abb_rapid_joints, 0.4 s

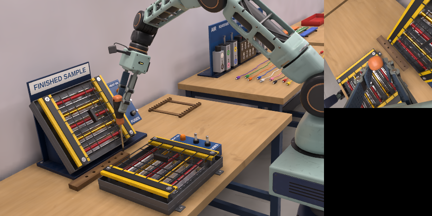R joints -12 42 -27 76 49 67 -95, 660 75 264, 16 42 -89, 92 -39 -2, 33. Torso joints 453. Base. Camera -240 946 714, 60 -72 -36, -79 -61 -8
MoveAbsJ [-12.5,42.3,-27.4,75.7,48.7,67.5,-95.1], vmax, fine, tool0;
g_MoveTo 32.5;
Set_torso [453.2];
Set_base [0.0,0.0,0.0];

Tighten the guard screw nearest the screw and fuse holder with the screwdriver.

MoveAbsJ [-12.5,47.7,-22.5,64.4,45.1,75.3,-101.5], vmax, fine, tool0;
g_MoveTo 0.3;
Set_base [-0.2,0.1,0.0];
